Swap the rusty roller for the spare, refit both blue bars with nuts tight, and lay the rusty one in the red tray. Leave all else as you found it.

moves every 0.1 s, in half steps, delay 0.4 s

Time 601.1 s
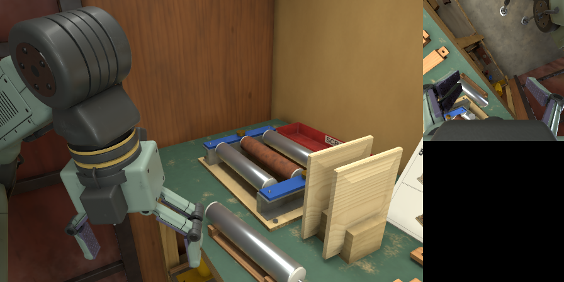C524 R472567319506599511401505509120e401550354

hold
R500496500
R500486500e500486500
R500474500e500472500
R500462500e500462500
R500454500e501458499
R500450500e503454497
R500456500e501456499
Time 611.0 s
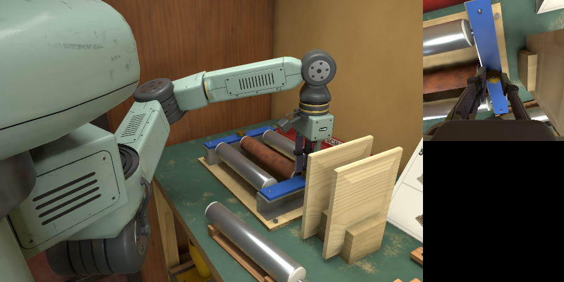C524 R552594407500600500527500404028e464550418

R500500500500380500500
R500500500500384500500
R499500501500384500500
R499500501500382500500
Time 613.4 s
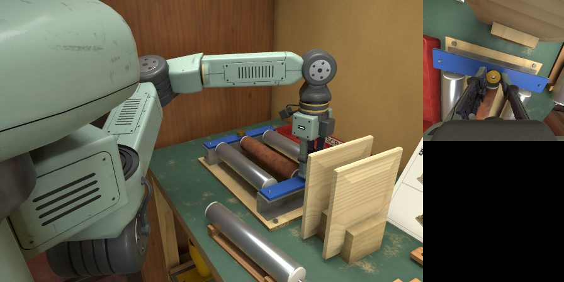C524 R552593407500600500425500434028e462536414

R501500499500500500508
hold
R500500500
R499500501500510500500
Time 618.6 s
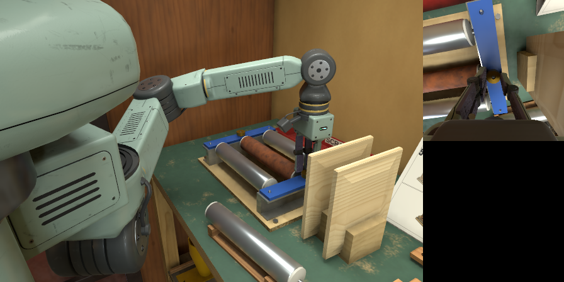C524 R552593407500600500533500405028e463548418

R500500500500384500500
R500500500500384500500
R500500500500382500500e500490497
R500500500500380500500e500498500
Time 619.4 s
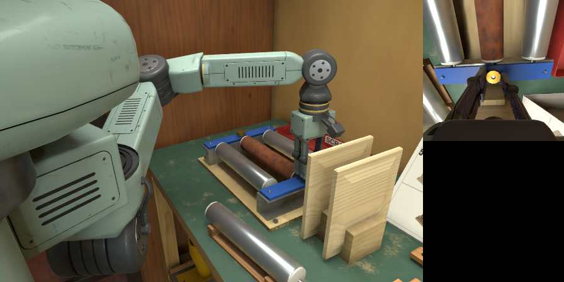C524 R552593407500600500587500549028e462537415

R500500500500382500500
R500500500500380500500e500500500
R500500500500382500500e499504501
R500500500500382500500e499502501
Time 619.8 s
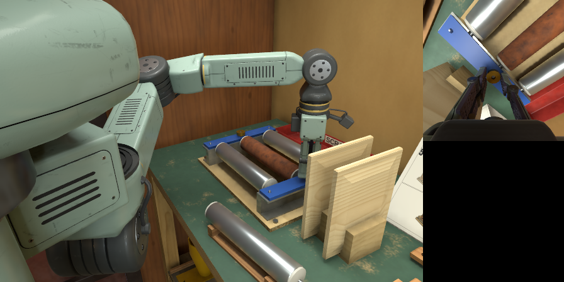C524 R552593407500600500517500599028e462537415

R500500500500384500500e497506503
R500500500500382500500
R500500500500380500500e497500500
R500500500500382500500e499504501
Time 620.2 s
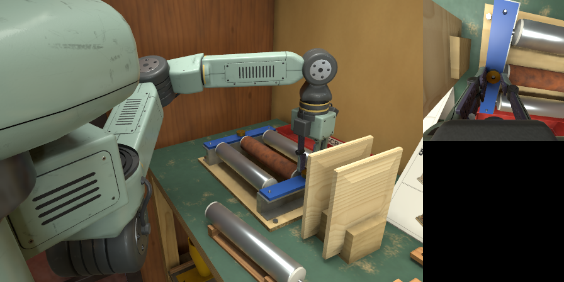C524 R552593407500600500442500581028e462537415

R500500500500384500500e499504501
R500500500500382500500e499502501
R500500500500408500500
R500500500500458500500
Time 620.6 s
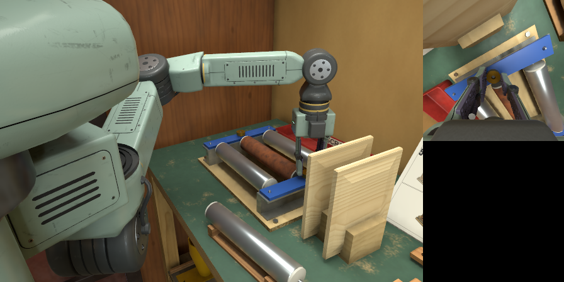C524 R552593407500600500400500494028e462537415

R500500500500488500500
hold
hold
R500500500500500500510
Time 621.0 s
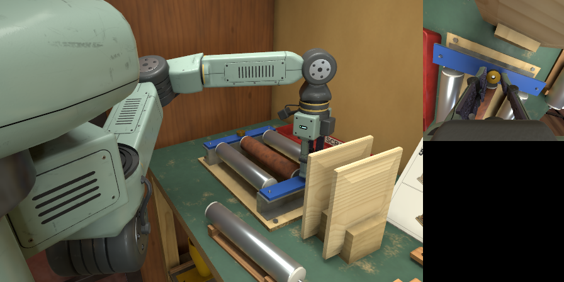C524 R552593407500600500435500424028e462536415

R500500500500500500508
hold
hold
R500500500500528500500
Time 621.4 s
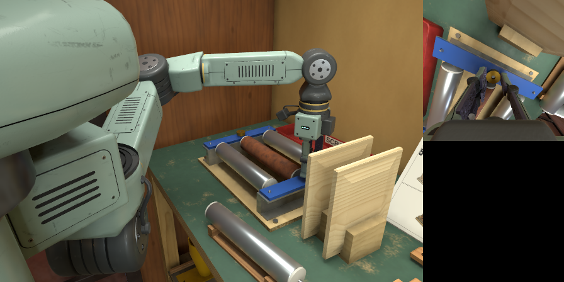C524 R552593407500600499439500420028e462536414

R500500500500574500500
R500500500500606500500e504532510
R500500500501616499500
R500502500500618500500
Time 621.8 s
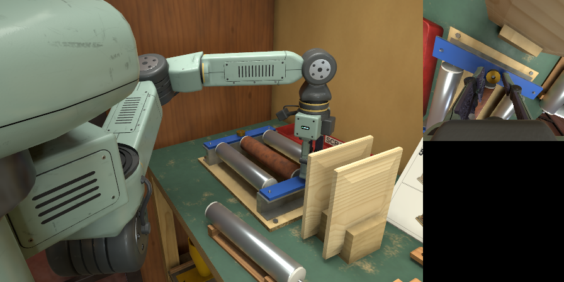C524 R552593407500600500437500422036e462536414

R500500500500618500500
R500500500500620500500
R500500500500616500500
R500500500500618500500
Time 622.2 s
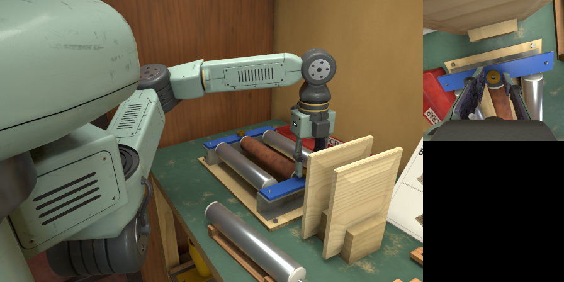C524 R552593407500600500401500489036e462541416

R500500500500618500500e500500500
R500500500501616499500
R500500500501616499500
R500502500500618500500e501494499
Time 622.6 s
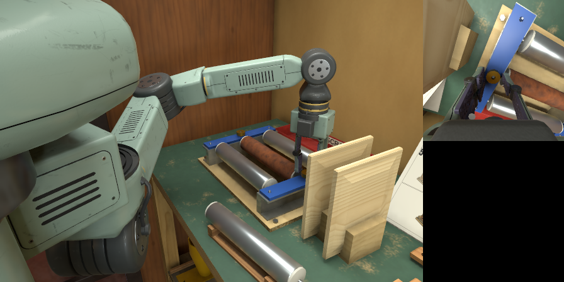C524 R552593407500600499430500572036e463547418

R500502500501618501500
R500498500500618500500
R501500499500616500500e499494499
R500502500500618500500e497486497
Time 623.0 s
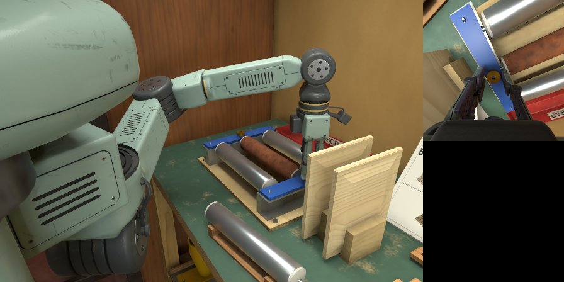C524 R552593407500600500500500600036e463549418

R500498500500618500500
R500500500500616500500e503514503
R500502500500618500500e499492499
R500500500500618500500
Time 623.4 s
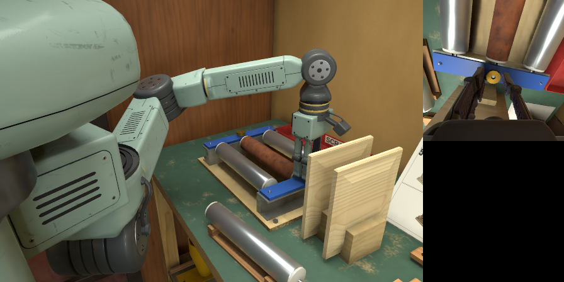C524 R552593407500600500585500553036e463548418

R500498500500616500500
R500500500500616500500e500490497
R500502500500618500500
R500498500500590500500
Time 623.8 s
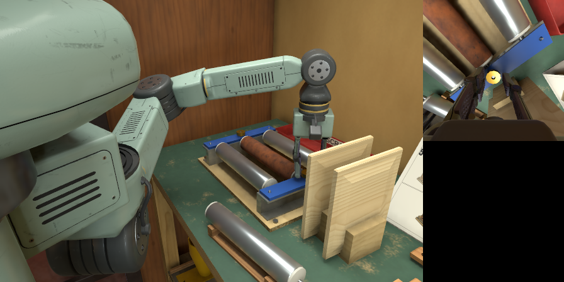C524 R552593407500600500594500466036e463548418

R500500500500544500500
hold
hold
hold
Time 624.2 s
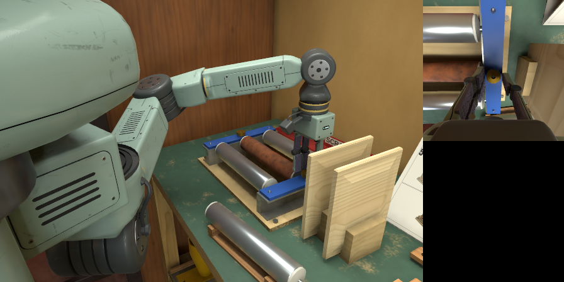C524 R552593407500600500535500406036e463548418

R501500501500500500464
hold
R500500500
hold
hold
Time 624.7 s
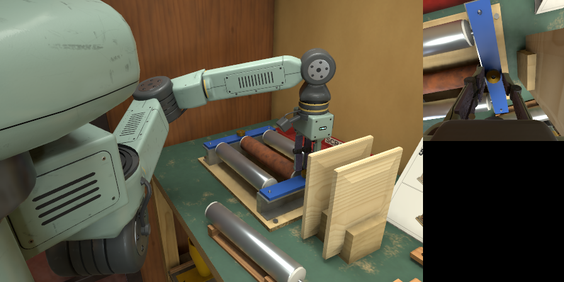C524 R552593407500600500525500403036e463549418

hold
hold
hold
R500500500500472500500
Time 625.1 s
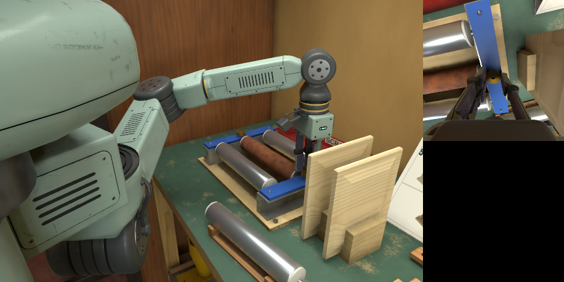C524 R552593407500600500525500403029e464549418

R500500500500426500500
R499500501500394500500
R499500501500382500500e495466491
R499500501500380500500
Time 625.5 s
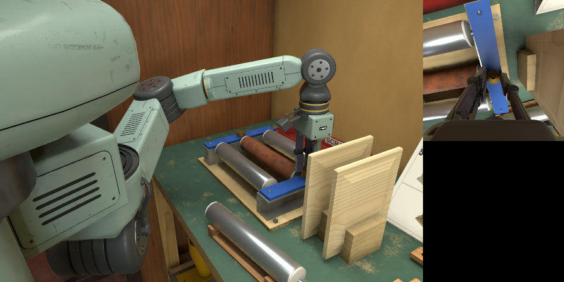C524 R552593407500600500525500403028e464549418

R500500500500382500500
R500500500500382500500
R499500499500384500500
R499500499500382500500e499484496
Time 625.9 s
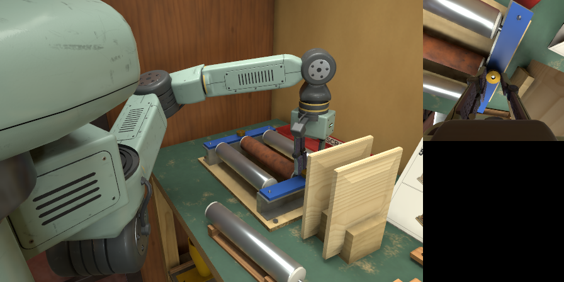C524 R552593407500600500582500442028e463544417

R499500499500382500500e500498500
R499500499500382500500
R499500499500382500500e501504501
R499500499500382500500
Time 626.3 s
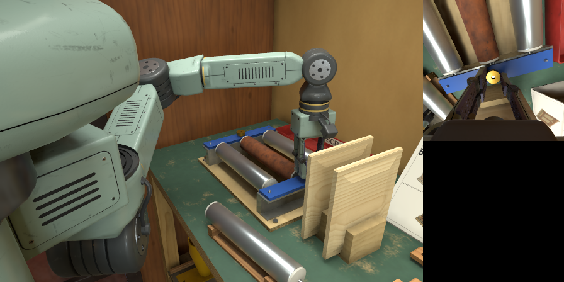C524 R552593407500600500596500527028e462537415

R500500500499382499500e499504501
R500500500500384500500e499506501
R500500500500384500500e500500500
R500500500500384500500e499504501
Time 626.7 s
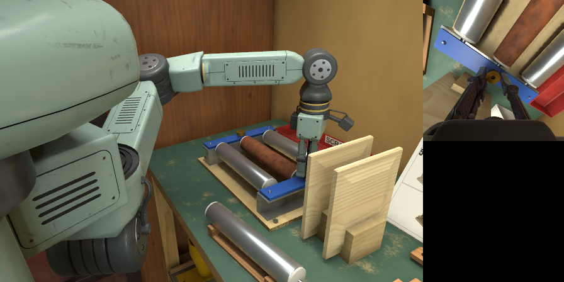C524 R552593408500600501538500593028e462537415

R500500500500384500500
R500500500500382500500e500506503
R500500500500380500500
R500500500500382500500e500500500
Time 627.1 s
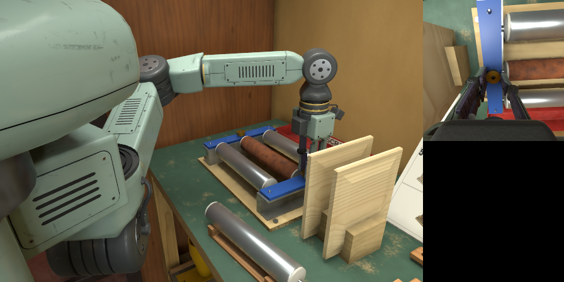C524 R552593407500600500451500587028e462537415

R500500500500384500500e499506501
R500500500500380500500
R500500500500380500500e499494499
R500500500500410500500e498510504
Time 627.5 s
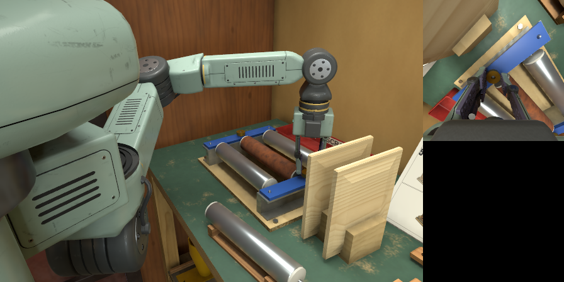C524 R552593407500600500401500516028e462536415

R500500500500458500500
hold
hold
R500500500500500500510
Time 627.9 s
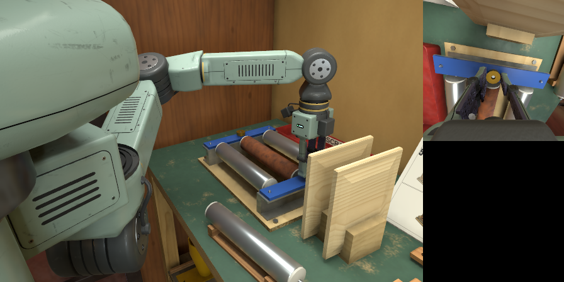C524 R552593407500600500426500433028e462536414

R500500500500500500508
hold
hold
R500500500500508500500
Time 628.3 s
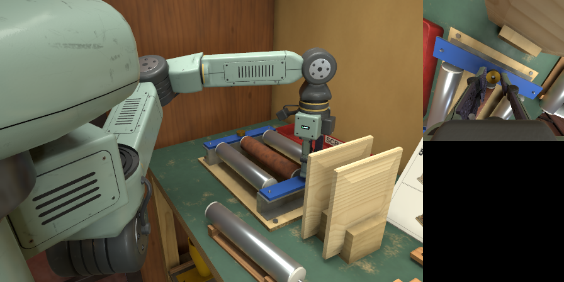C524 R552593407500600499439500421028e462537415

R500502500500548500500
R500502500500592500500
R500502500501612499500
R500500500501616499500
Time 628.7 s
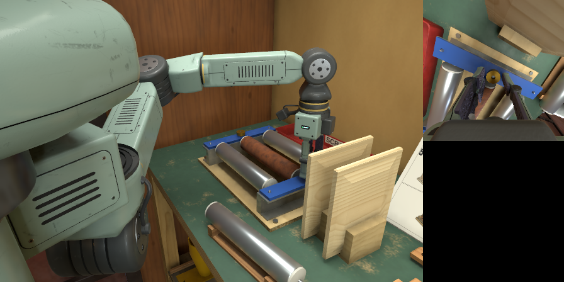C524 R552593407500600499439500420036e462537415

R500500500501614501500e505532509
R500500500500614500500
R501500501500614500500
R500500500501616501500
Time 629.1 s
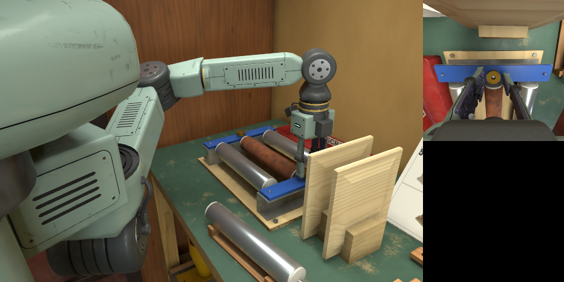C524 R552593407500600499410500457036e462541416

R500500500500616500500e501496499
R500500500500616500500
R500500500500616500500
R501502499500616500500e500500500
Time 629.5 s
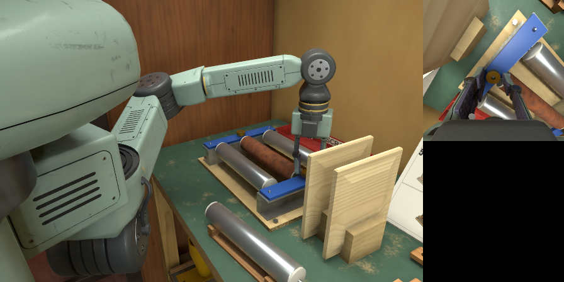C524 R552593407500600500409500541036e463547418

R500500500500614500500e497486497
R499498501500616500500
R500500500500614500500
R500502500500608500500e499492499
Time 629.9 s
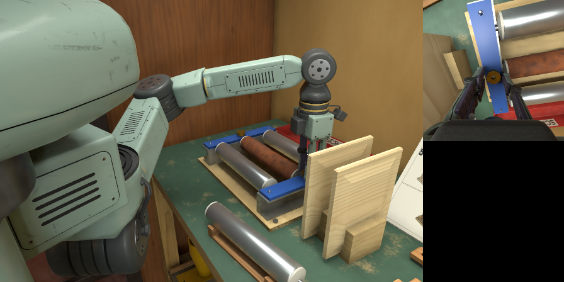C524 R552593407500600500474500597036e464549418

R500500500500568500500
R500498500500522500500
hold
hold
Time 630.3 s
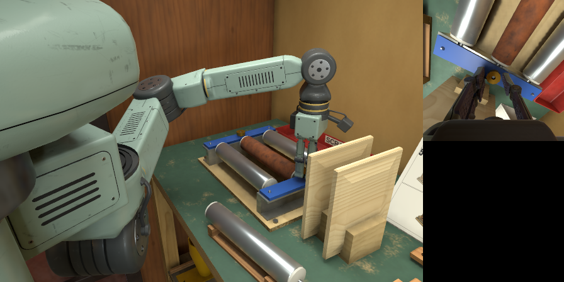C524 R552593407500600500566500575036e464549418

R500500500500498500464
hold
R500500500500500500500
hold
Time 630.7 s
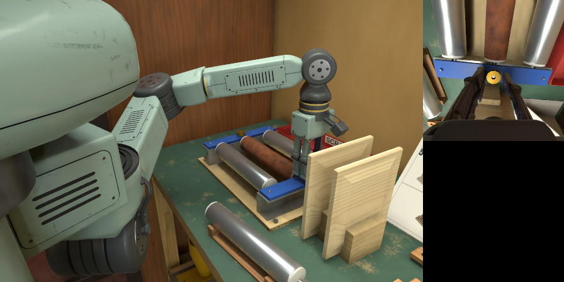C524 R552593407500600500585500552036e463547418

hold
hold
hold
hold
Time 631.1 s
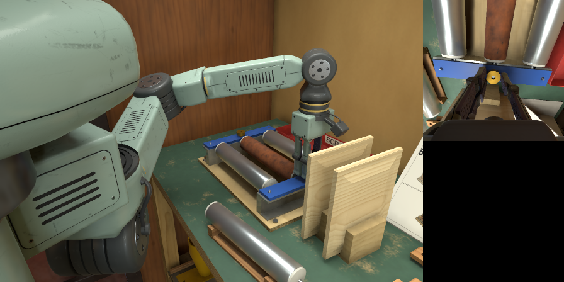C524 R552593407500600500585500553030e463547418

R500500500500492500500
R500500500500452500500
R500500500500408500500
R500500500500388500500
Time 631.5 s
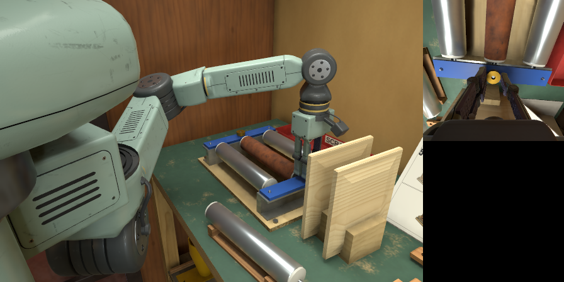C524 R552593407500600500585500552028e463547418

R500500500500386500500
R500500500500386500500
R500500500500388500500
R500500500500386500500
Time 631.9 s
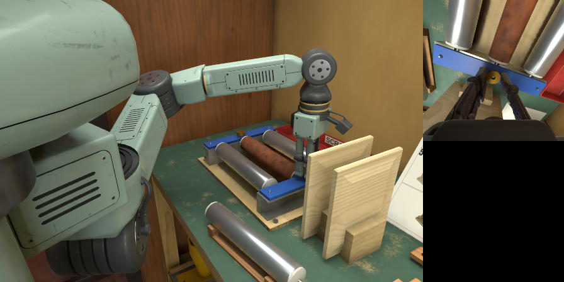C524 R552593407500600500561500579028e463545417

R500500500500384500500e499488496
R500500500500386500500e499496499
R500500500500386500500e500506503
R500500500500384500500e501504501
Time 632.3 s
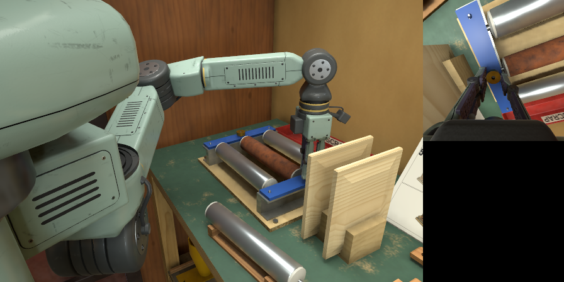C524 R552593407500600500490500600028e462538415

R500500500500384500500e500494497
R500500500500384500500e500502500
R500500500500386500500
R500500500500386500500e500500500
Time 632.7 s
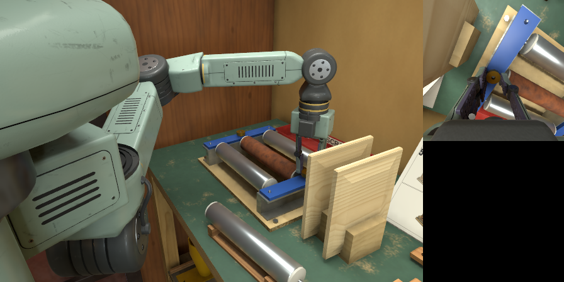C524 R552593407500600500412500547028e462537415

R500498500500392500500e500506503
R500496500500432500500
R500494500
hold
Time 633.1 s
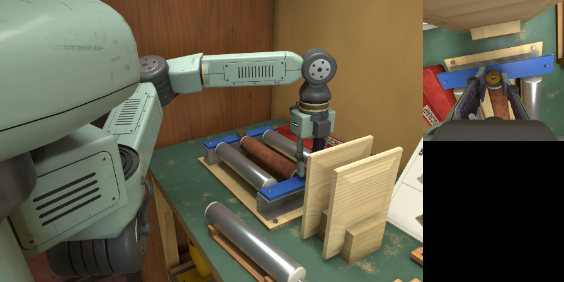C524 R552593407500600500407500463028e462536414

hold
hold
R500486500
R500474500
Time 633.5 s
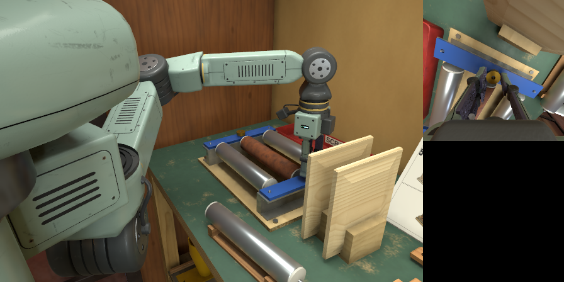C524 R552592407500600500438500422028e462536414

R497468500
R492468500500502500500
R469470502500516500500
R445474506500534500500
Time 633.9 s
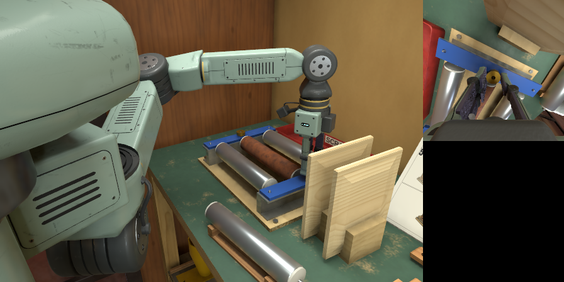C524 R552591407500600500438500422028e462535414

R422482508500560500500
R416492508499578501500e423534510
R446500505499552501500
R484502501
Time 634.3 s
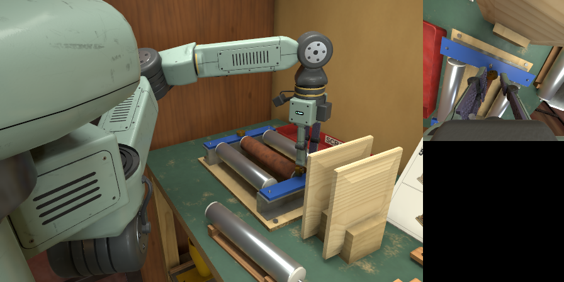C524 R547584408500600500431501428024e459533413

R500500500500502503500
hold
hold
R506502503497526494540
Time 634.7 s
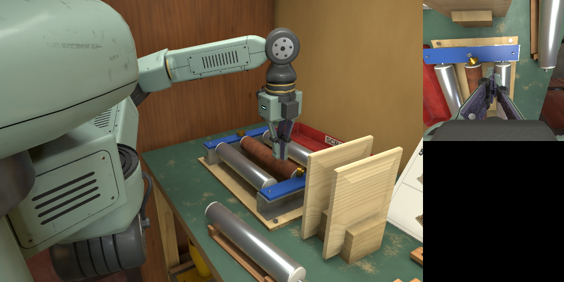C524 R533582409501600500408501461000e444537414

R511504506496554490540
R511504509495574486540
R511502506495590483540
R510502504498594480537
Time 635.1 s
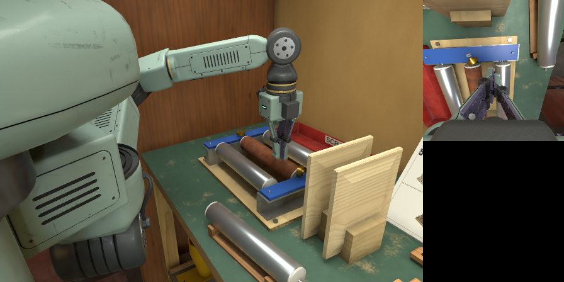C524 R534582409500600500407500464000e445537414

R511504506499596476500
R511504506502594473500
R511504506506592472500e487538504
R510504504511592471500e487528501
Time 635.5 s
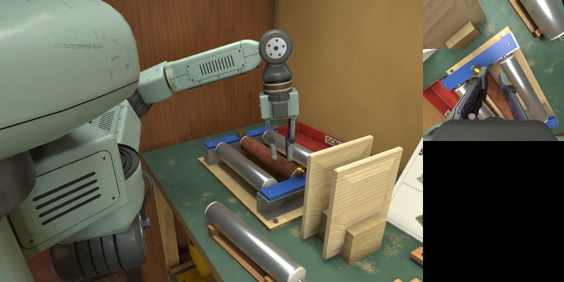C524 R536582410510599493403511522027e444546417

R510504504512592469500e491544503
R511504506513592465500
R513504505516592462500
R511506503519586462500
